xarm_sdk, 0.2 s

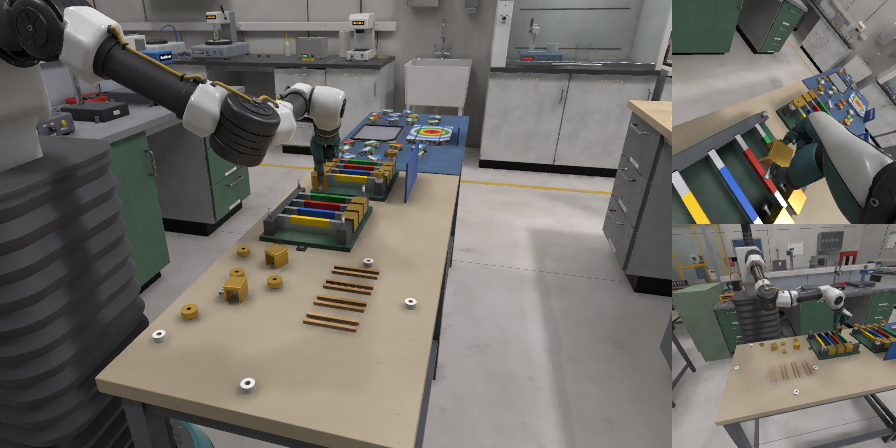R 437 -488 977, -1 0 -100, 93 36 -1, 18, tips 16 24 125, 15 69 125, 7 45 63, -10 43 56, -22 42 51. Base. Camera -670 -809 1381, 88 22 -43, 24 -97 -1
arm.set_servo_cartesian([437.1, -488.1, 976.5, -179.4, 0.0, 111.2])
arm.set_gripper_position(158)
arm.move_thumb(15.8, 24.0, 124.6)
arm.move_index(15.5, 68.7, 125.2)
arm.move_middle(6.7, 45.0, 62.7)
arm.move_ring(-10.1, 43.0, 55.6)
arm.move_little(-22.0, 41.6, 50.5)
base.move(0.0, 0.0, 0.0)

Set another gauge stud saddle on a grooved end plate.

arm.set_servo_cartesian([429.0, -467.2, 973.9, -179.4, -0.3, 126.7])
arm.set_gripper_position(24)
arm.move_thumb(17.1, 38.7, 121.4)
arm.move_index(17.2, 54.7, 121.6)
arm.move_middle(6.8, 44.6, 63.1)
arm.move_ring(-10.2, 43.2, 55.5)
arm.move_little(-21.4, 41.1, 50.9)
base.move(0.1, 0.0, 0.0)
